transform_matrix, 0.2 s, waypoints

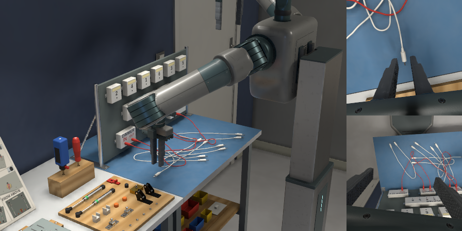R 342 -105 1467, 1 0 -100, 18 98 0, 128. L 411 343 965, -1 3 -100, -100 5 1, 26. Base. Camera -655 1761 1909, 53 -76 -38, -82 -57 -1
right matrix: -0.984 0.178 0.013 0.342 0.179 0.984 0.000 -0.105 -0.013 0.002 -1.000 1.467; gripper: 0.128
left matrix: -0.052 -0.999 -0.008 0.411 -0.998 0.052 0.032 0.343 -0.032 0.010 -0.999 0.965; gripper: 0.026
base: 0.000 0.000 0.000

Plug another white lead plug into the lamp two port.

right matrix: -0.984 0.178 0.013 0.342 0.178 0.984 0.001 -0.105 -0.013 0.004 -1.000 1.467
left matrix: -0.053 -0.999 -0.008 0.411 -0.998 0.052 0.032 0.343 -0.032 0.010 -0.999 0.945
